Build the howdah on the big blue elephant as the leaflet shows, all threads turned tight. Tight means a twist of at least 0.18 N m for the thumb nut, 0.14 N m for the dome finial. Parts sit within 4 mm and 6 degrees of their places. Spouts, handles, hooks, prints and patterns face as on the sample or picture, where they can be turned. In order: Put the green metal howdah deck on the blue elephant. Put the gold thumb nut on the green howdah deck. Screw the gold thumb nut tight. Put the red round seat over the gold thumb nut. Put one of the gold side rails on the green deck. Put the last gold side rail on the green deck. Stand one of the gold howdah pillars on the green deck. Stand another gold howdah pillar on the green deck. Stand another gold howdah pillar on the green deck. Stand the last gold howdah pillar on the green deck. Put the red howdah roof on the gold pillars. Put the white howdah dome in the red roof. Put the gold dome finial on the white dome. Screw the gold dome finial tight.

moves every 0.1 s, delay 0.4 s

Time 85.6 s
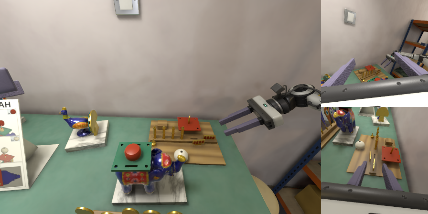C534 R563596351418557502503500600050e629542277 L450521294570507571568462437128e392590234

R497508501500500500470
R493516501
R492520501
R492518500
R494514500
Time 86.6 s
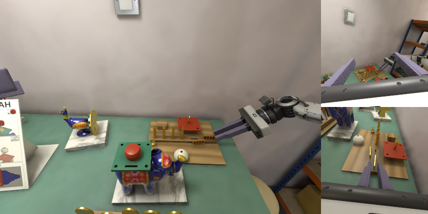C534 R558607351418557502503500600020e628545280 L450521294570507571568462437128e392590234

R500500500500500499480
hold
R500500500500500500500
hold
hold
hold
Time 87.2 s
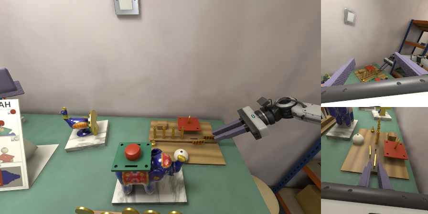C534 R558607351419558502503500600020e627545280 L450521294570507571568462437128e392590234

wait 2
R500492500
R499482499
R495473497
R488469493
R476468487
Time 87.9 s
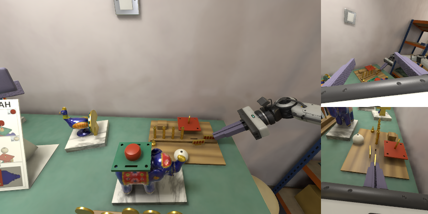C534 R558606351418558502503500600003e628545280 L450521294570507571568462437128e392590234

R465469481500499500500
R460472478
R459474478500499501500
R458476477500498501500e499493502 Le500501500
R457477477e497493506
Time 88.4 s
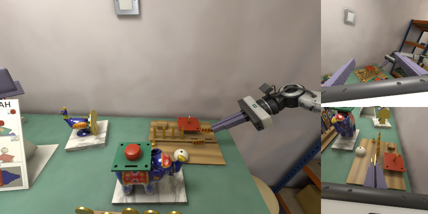C534 R548590346419558502502500600003e630541275 L450521294570507571568462437128e392590234

R457477477e495494508
R457478476499499500500e493491511
R456479476
R456480477500499501500
R457480477500499501500
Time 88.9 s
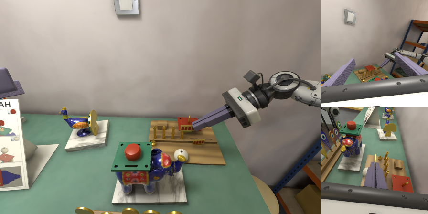C534 R525577333419558501501499600003e630538276 L450521294570507571568462437128e392590234

R459481477500499500500
R461484479500499500500
R466489481
R474497486
R482505490e490493509
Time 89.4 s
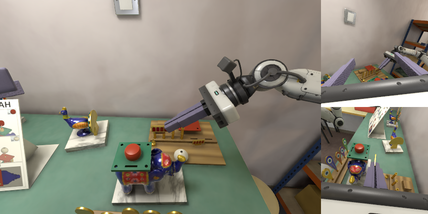C534 R502566320419559499499500600003e623532286 L450521294570507571568462437128e392590234

R491510495e494498505
R497512498e498502502
R500509500e500502500
hold
hold
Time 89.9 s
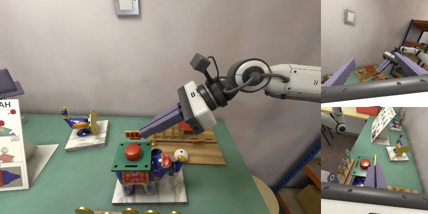C534 R489566313419558498498500600003e616528292 L450521294570507571568462437128e392590234

hold
R501502500
R501503500
R500504500
R500504500
R500504500
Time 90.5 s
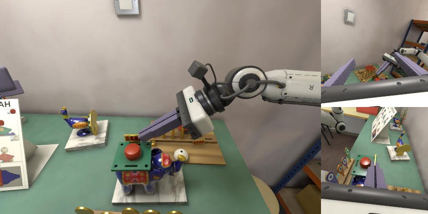C534 R489568313419558498498500600003e616528292 L450521294570507571568462437128e392589234

R500504500
R500504500
R500504500
R500504500
R500503500
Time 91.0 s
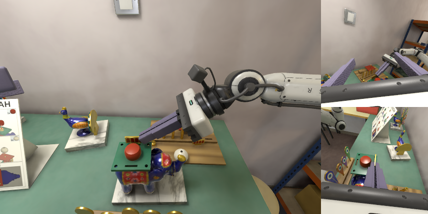C534 R489570313419558498498500600003e616529293 L450521294570507571568462437128e392589234

R500502500
hold
hold
R501501500500500499510
R501501500500500499506
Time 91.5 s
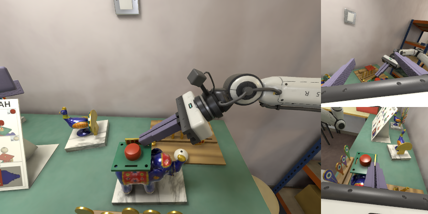C534 R489572313418558498498500600003e616530293 L450521294570507571568462437128e392589234

hold
hold
hold
hold
hold
hold
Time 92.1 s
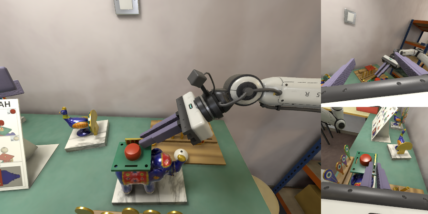C534 R489572313419558498498500600013e616529293 L450521294570507571568462437128e392589234

R503492500500500500513
R508485501
R517483505
R526486510500499500500
R536497516500498499500
R542508521500498498500
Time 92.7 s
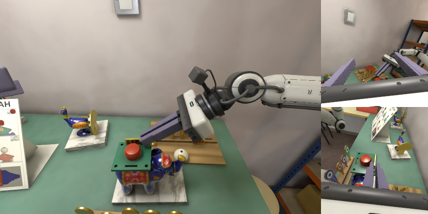C534 R491569313419558499498500600007e617529291 L450521294570507571568462437128e392589234

R543515524500498498500
R543517524500498497500e510507487
R542519524500498497500e507504490
R542520523500498497500
R542521524500498497500
